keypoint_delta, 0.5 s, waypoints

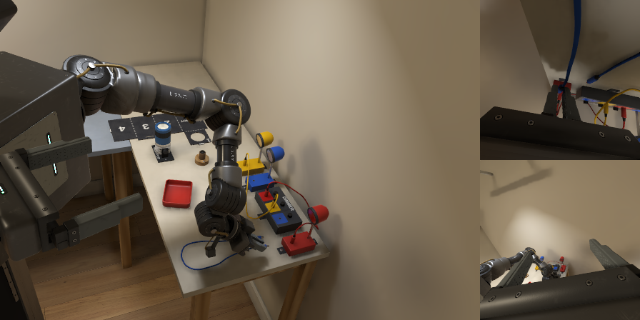R -115 343 369, 76 7 65, 65 -1 -76, 110. L 175 966 797, 74 65 17, -26 4 96, 11. Base. Camera 1022, 8 63 77, 99 -12 0

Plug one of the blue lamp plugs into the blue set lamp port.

R501500500 L443424573493509494499496523 B500500500
